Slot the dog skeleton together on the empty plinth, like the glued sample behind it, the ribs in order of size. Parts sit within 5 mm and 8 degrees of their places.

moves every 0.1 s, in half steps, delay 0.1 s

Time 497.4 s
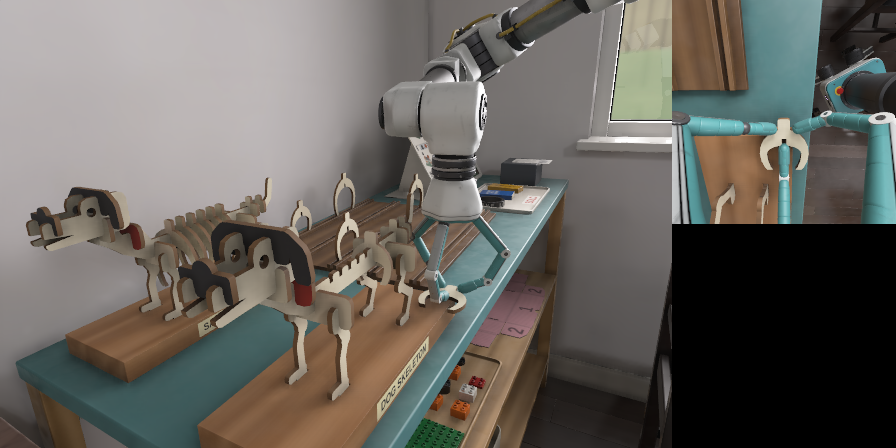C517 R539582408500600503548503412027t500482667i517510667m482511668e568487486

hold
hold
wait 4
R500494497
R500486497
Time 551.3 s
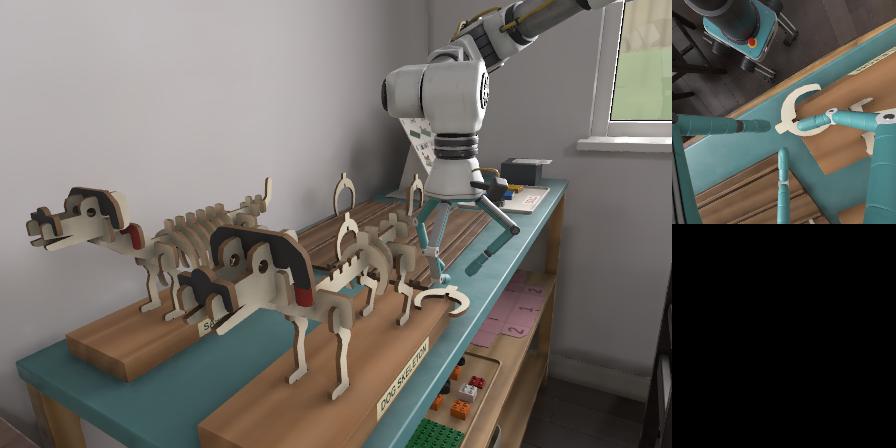C517 R540575409500600500400500505039t500474667i523513668m477513667e571484490

hold
R505492506
R510486517
R517478532
R522470546
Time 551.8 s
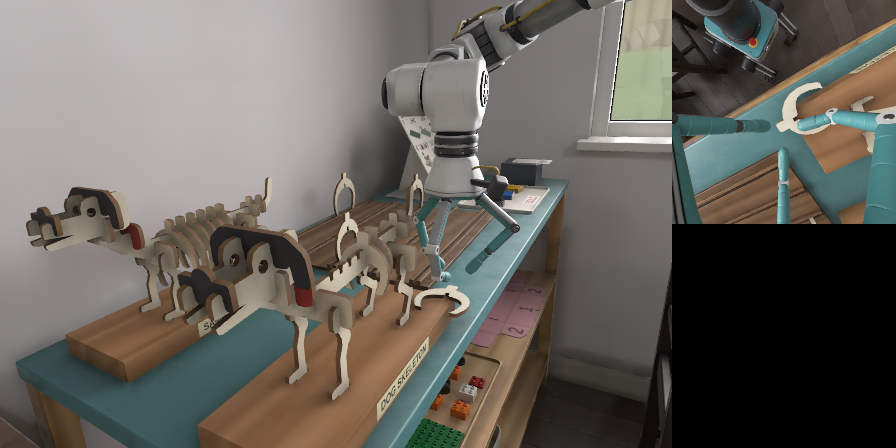C517 R540575410500600500400500505039t500474667i523513668m477513667e572483491

R529462558
R532456566502504499500
R532454569502516499500
R531454567502530499500
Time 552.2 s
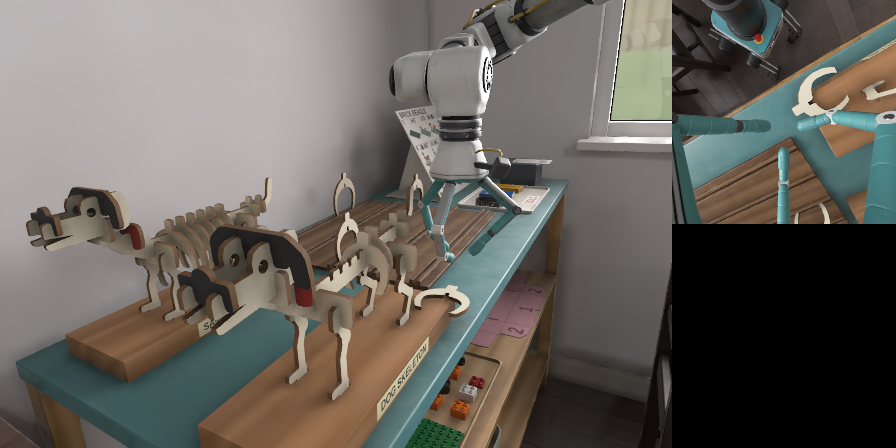C517 R544570419500600500400500505039t500474667i523513668m477513667e581477497

R531456564500542500500
R530460563500548500500
R528462557500550500500
R525466549500548500500
